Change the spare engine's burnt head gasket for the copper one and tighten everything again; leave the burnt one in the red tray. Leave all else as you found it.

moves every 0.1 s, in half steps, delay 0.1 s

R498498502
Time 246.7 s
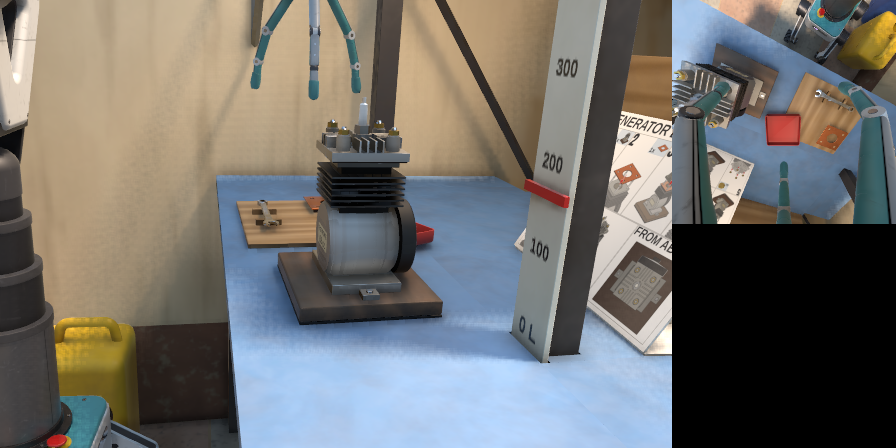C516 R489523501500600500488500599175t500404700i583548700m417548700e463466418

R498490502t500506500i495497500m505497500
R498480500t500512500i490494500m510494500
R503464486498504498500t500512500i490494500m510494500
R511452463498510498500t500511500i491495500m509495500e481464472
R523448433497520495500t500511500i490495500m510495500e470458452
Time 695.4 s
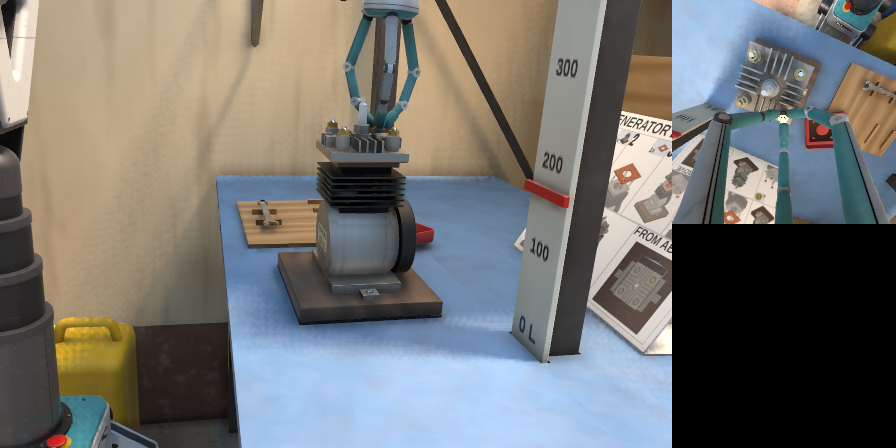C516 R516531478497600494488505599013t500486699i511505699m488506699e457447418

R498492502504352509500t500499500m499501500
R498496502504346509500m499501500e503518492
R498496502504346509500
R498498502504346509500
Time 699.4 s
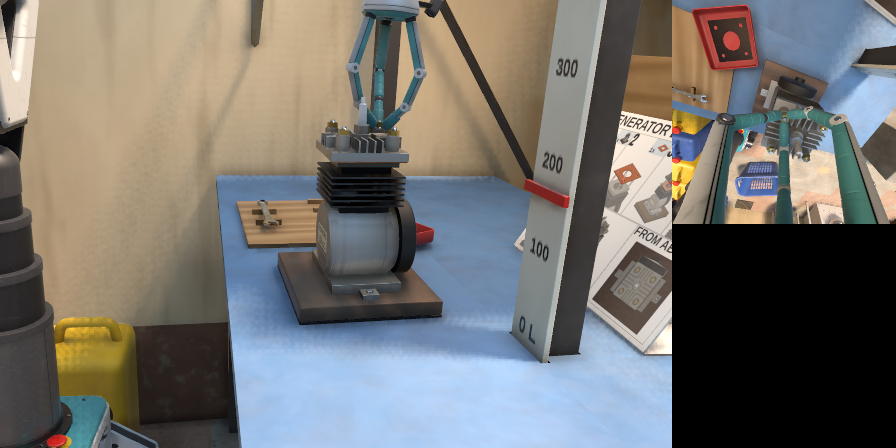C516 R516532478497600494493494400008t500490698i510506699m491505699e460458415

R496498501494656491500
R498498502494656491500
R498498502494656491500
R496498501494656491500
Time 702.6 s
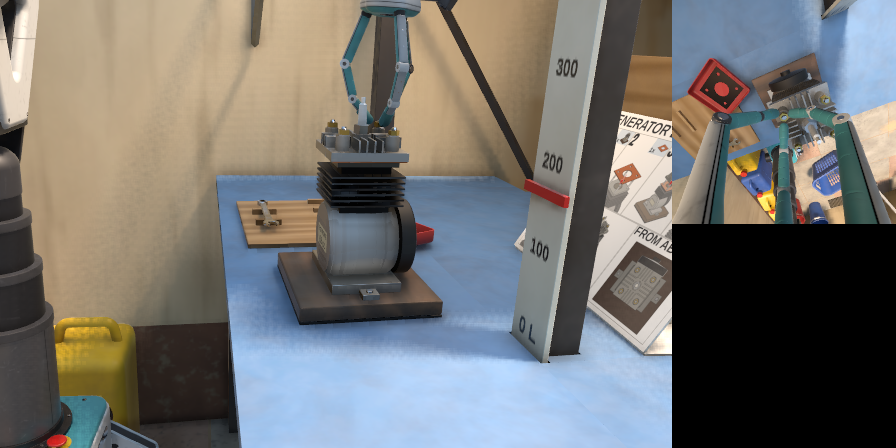C516 R516531478497600494445493417017t500485699i513507699m487507699e459456415

R498496502504344509500t500499501i501501501
R495498503504344509500e503514496
R495498503506344509500
R498498502506346509500
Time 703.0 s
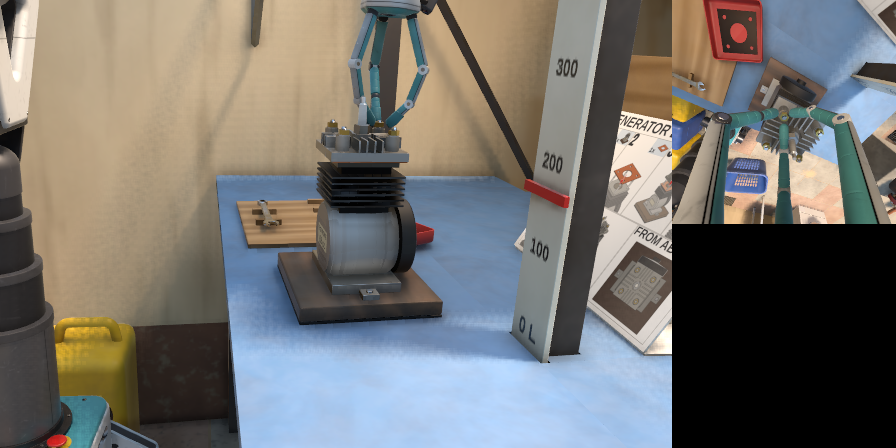C516 R516531478497600494529495404020t500484700i514508700m486508699e460458415

R498498502504346509500
R498498500504346511500e504514501
R498498502504344509500
R498498502504344509500t500506500i495497500m504498501
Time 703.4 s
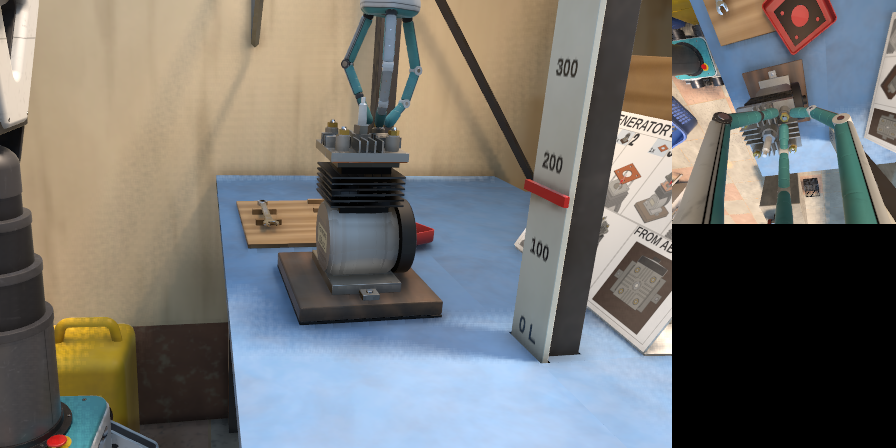C516 R516531478497600494592501460020t500484700i514508700m486508699e460460415

R498504502504344509500
R498506502504370509500t500506500i495497500m504497500
R498504502503416507500t500503499i496497498m504498498e500506498
Rt500507497i490494496m511494495
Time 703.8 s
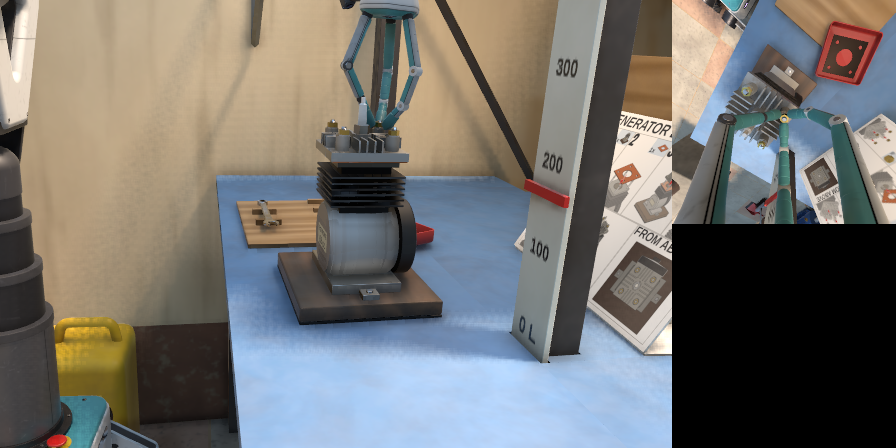C516 R516531478497600494592505539012t500489700i510506700m488506700e460463414

Rt500510496i487493494m514492494
Rt500511495i486493494m514492494
Ri486492494m515492494
Rt500511496i486492494
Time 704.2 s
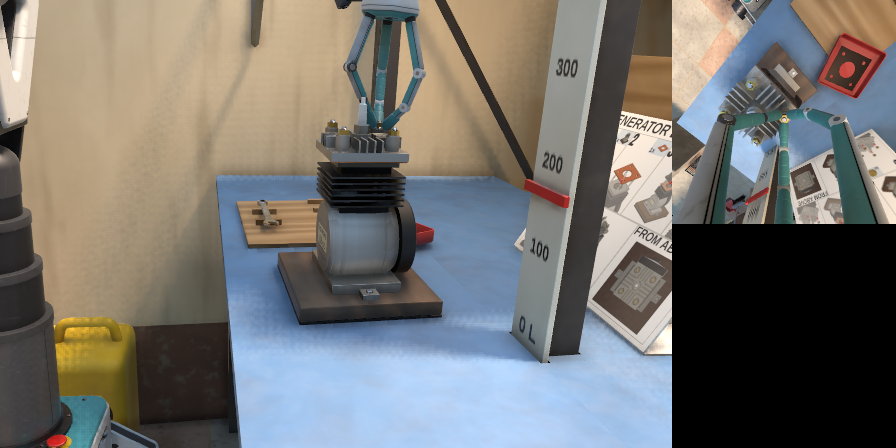C516 R516532478496600494587506549008t500490699i509505699m490506699e460462414

R498496502498506500500
R498496502498544498500
R497498504497592493500
R497498504496628491500
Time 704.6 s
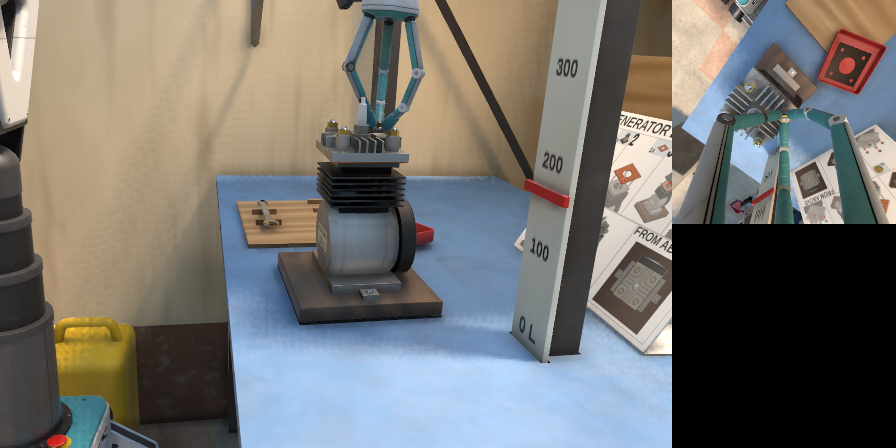C516 R516532478496600494592506538008t500490699i509505699m490506699e460462414

R496498501494646491500
R498498502494652491500e498490502
R498498502494656491500
R498496502494656489500i485493494m514491494
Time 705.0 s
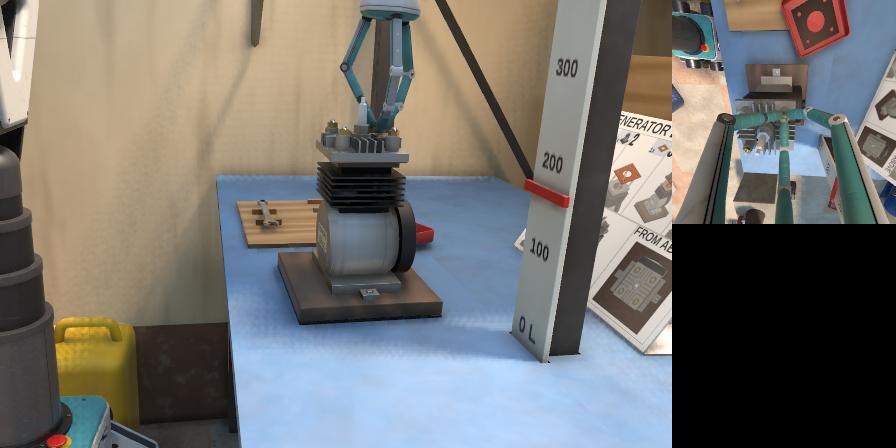C516 R516532478496600494592501460008t500490699i510505699m491506699e460461415

R498496502494656489500
R496498501496654489500e496486499
R496498501496654491500
R496496501496656491500
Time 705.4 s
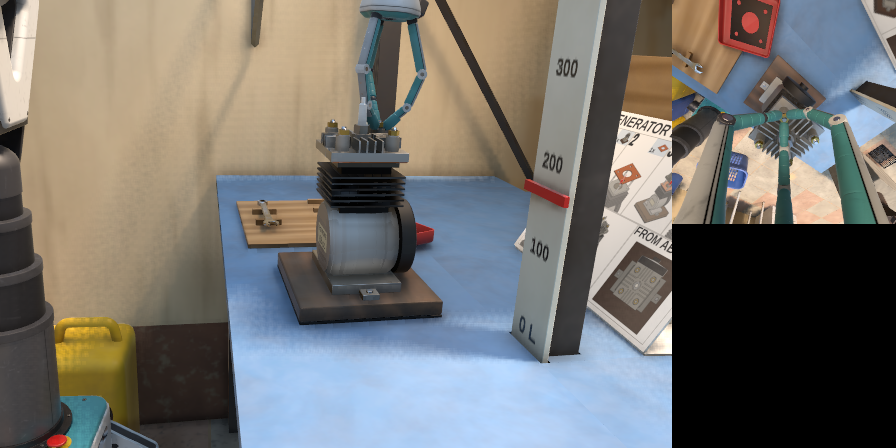C516 R516532478497600494528495404008t500490699i510505699m491506699e460459415

R496496501494656491500
R496498501494656491500
R496498501494656491500t500510496i484493493
R496498501494656491500e495484503
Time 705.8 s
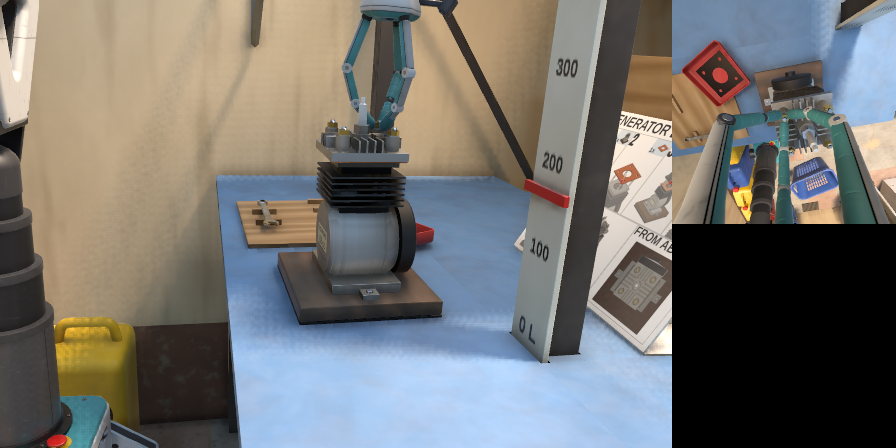C516 R516532478496600494445493417008t500490699i510505699m491505699e459457415

R496496501494656491500
R496496501494654489500
R496498501494654489500
R496498501494654491500
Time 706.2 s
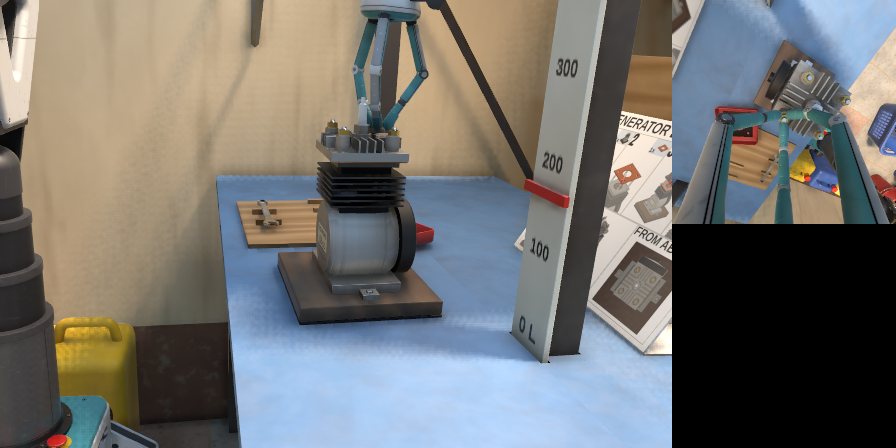C516 R516532478497600494401496489008t500490698i509505699m491505699e459454416

R496498501496656491500e497482508
R496498501496656491500
R496498501494656491500i485495494m512490495
R495498503494656491500
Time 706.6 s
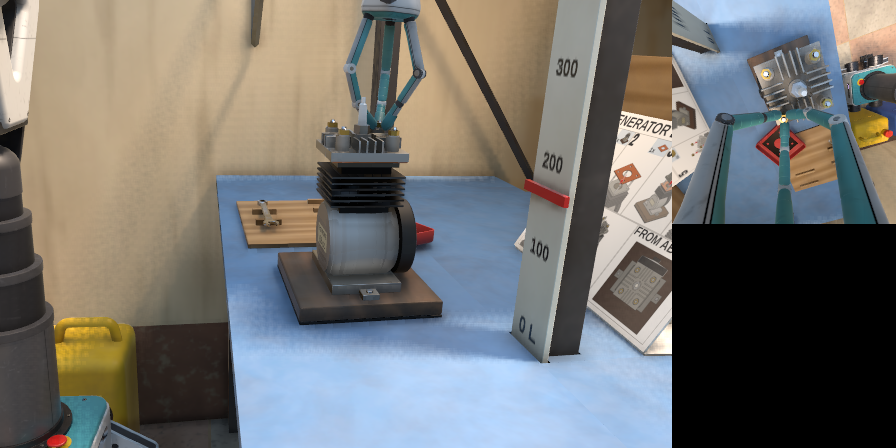C516 R516532478497600494428501569008t500489698i509505699m491506699e458451417

R498498502494650491500t500509498i488496496m510492496
R498498502495612493500t500504499i496498499m504497499
R498498502497566495500t500499500i501500500m500501500
Ri501500500m499501500
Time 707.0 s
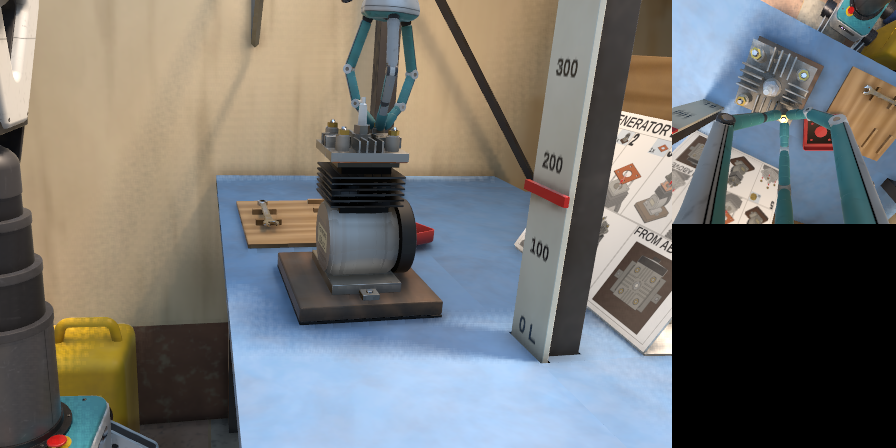C516 R516532478497600494495506600009t500489699i509505699m491506699e457448418

Rt500498500i502501500m499501500
Rm499500500
hold
hold
R498496502500494500500
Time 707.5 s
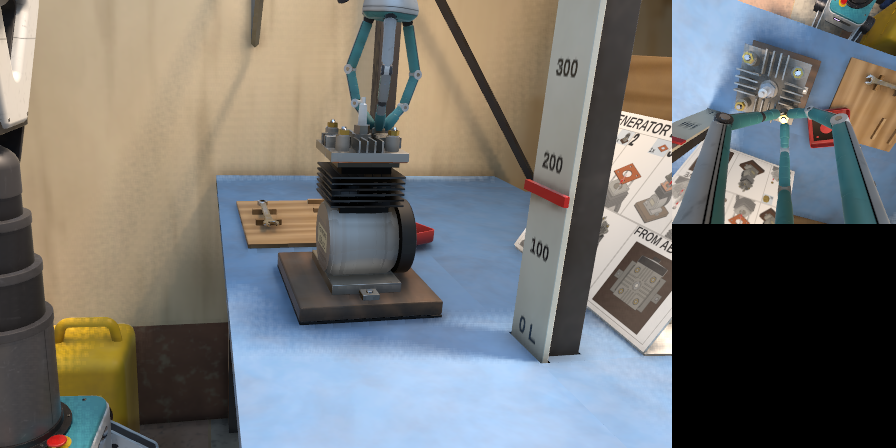C516 R516532478497600494502507600014t500486699i512506699m489508699e457448418

R498492502502456502500
R498490502503408507500
R498490502504372509500i501501500m499500500e503516492
R497492504504354509500t500499500e505518495
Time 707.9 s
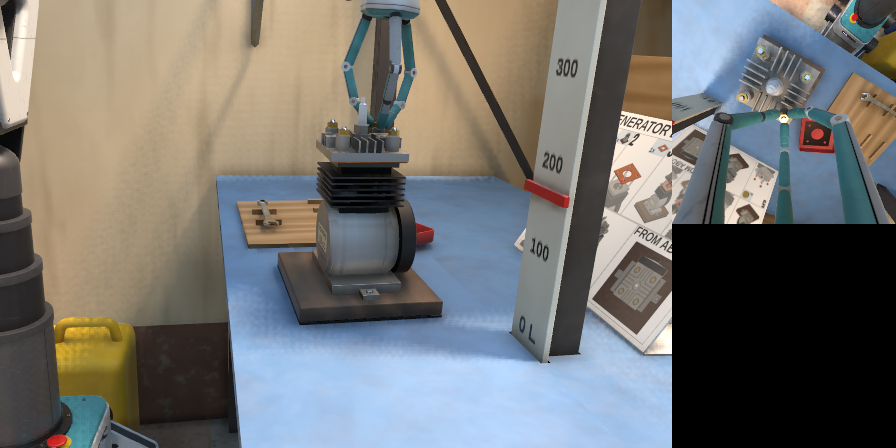C516 R516531478496600494473505596014t500486699i512506699m489508699e457448418

R495494503506348509500i501501500m498500500e503516492
R495496503506344509500i501501500
R498498502504344509500t500499500
R498498502504344509500
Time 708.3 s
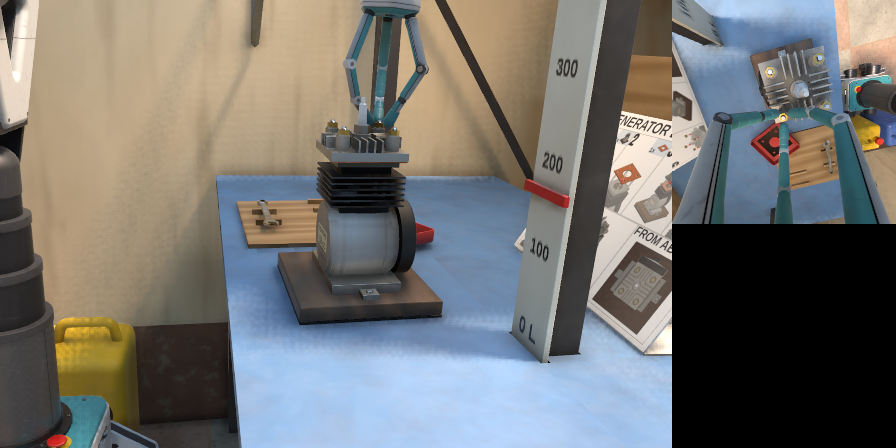C516 R516531478496600494410499543017t500485699i513507699m487507699e458451417

R498498502504346509500
R498498502504346509500t500499500i501500500
R498498500506344509500e505520495
R498496502506344509500
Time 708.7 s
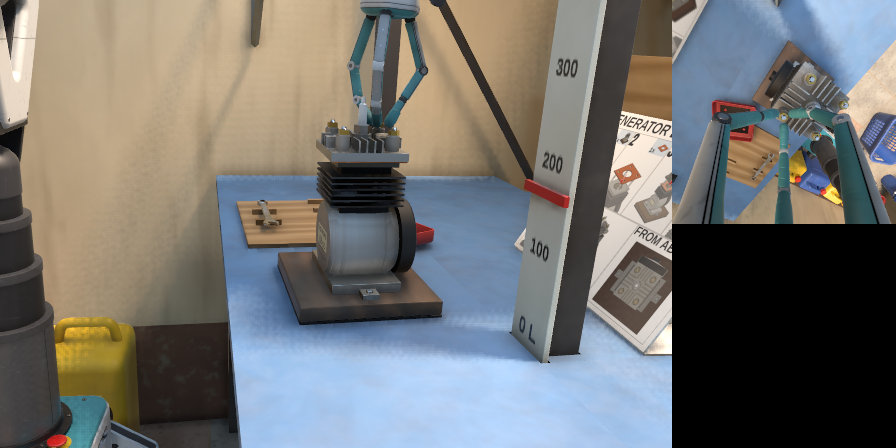C516 R516531478496600494409494459018t500484699i513508699m487508699e459454416

R498496502506344509500
R497498504504344509500
R498498502504346509500e504514499
R498498502504346509500
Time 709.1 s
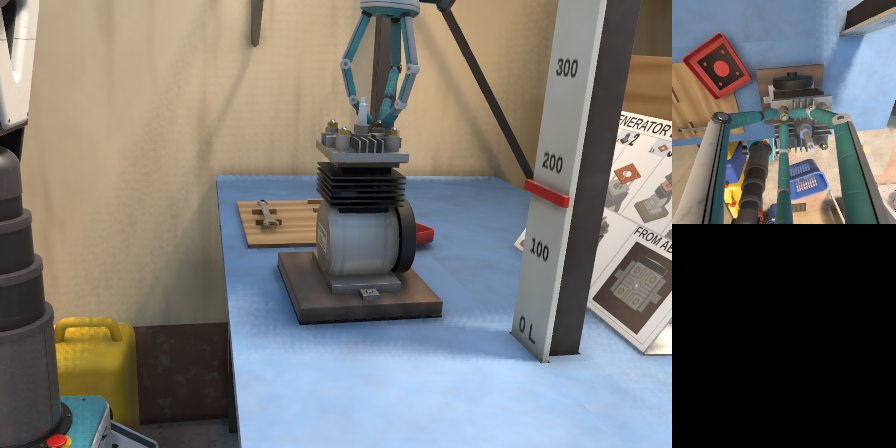C516 R516531478496600494473493404018t500484699i513508699m487508699e459457415

R498498502504344509500
R495498503506344509500
R498498502504344509500
R498498502504346509500e503516496
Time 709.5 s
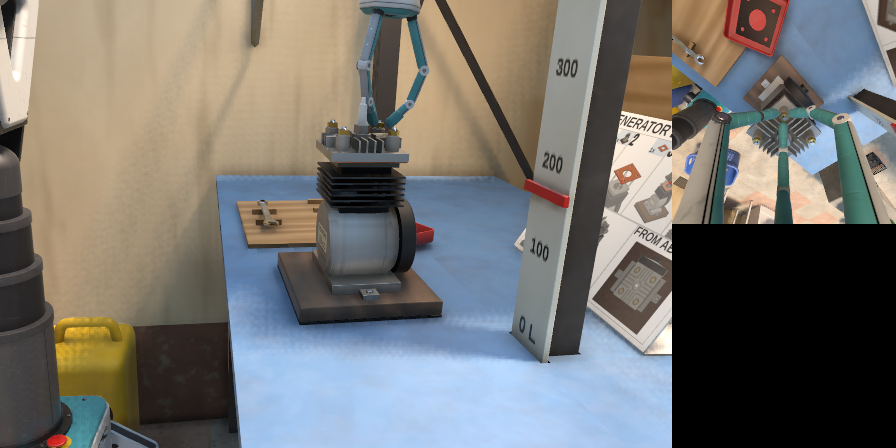C516 R516531478497600494556497417017t500484699i513508699m488506699e460459415

R498498502504344509500
R498496502504344511500t500501500i499499500m501500500
R498500502504344511500t500504500i496498500m504498500e501512496
R496504501504350511500
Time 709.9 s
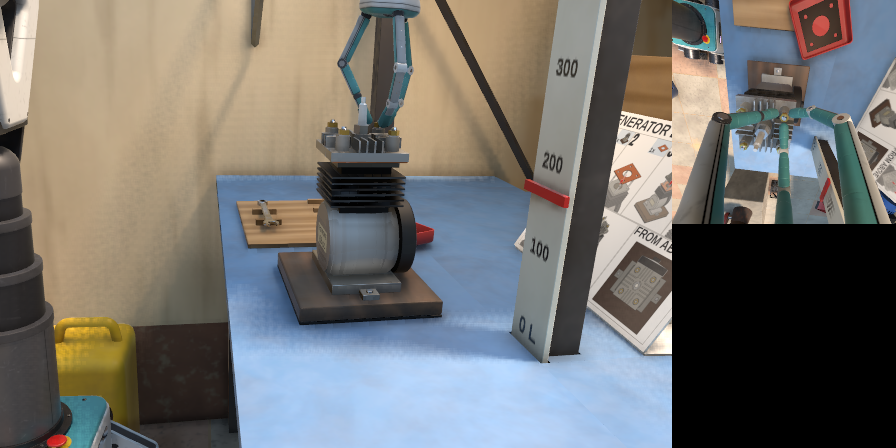C516 R516531478497600494599503490017t500485699i513507699m487507699e460461414

R496506501505388507500t500504500i496498500m504498500
Rt500501500i498498499m502499499
Rt500505498i493495497m508496497
R498498502500492500500t500509496i487492494m514492494
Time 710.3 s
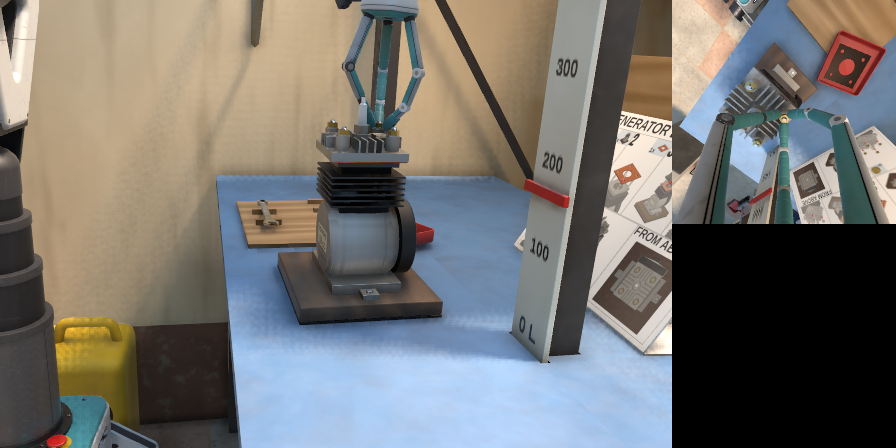C516 R516532478497600494588506547011t500489699i510506699m489506699e460463414

Rt500510496i485491494m516491494
Rt500507497i488494495m513492495
Rt500505498i491495496m510494496
hold
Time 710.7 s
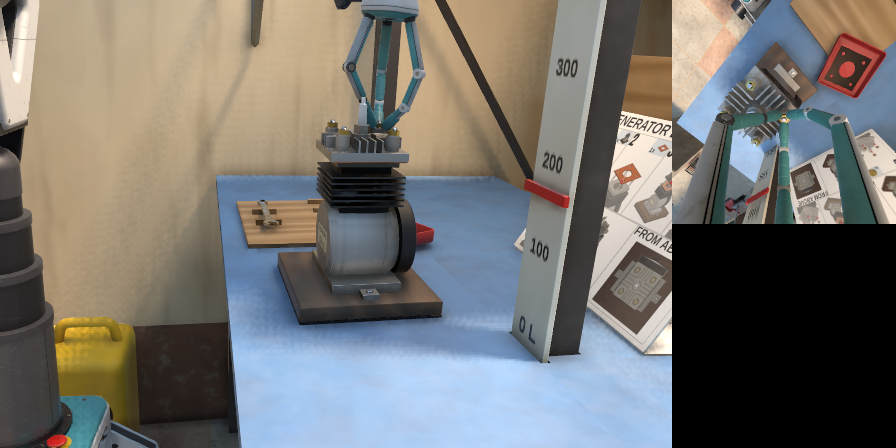C516 R516532478497600494587506548009t500490698i509505699m490506699e460463414

hold
hold
R497496504
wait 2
R495496503498548498500
R495496503497598495500
R496496501496636491500e499488504
R496496501494650491500t500505499i491496497
